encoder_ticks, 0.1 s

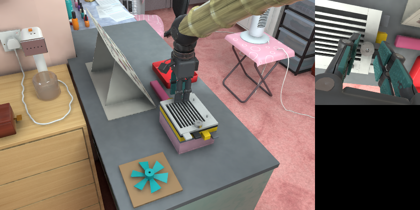R joints 145 -12 -9 96 20 -52 107, 786 -188 127, 1 0 -100, 87 -50 0, 36. Torso joints 505. Base. Camera 331 394 705, 52 -55 -65, -71 -70 2
3696,1906,1948,3136,2272,1462,3270,36,505,0,0,2048

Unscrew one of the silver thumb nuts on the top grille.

3692,1906,1950,3141,2275,1471,3269,36,505,0,0,2048
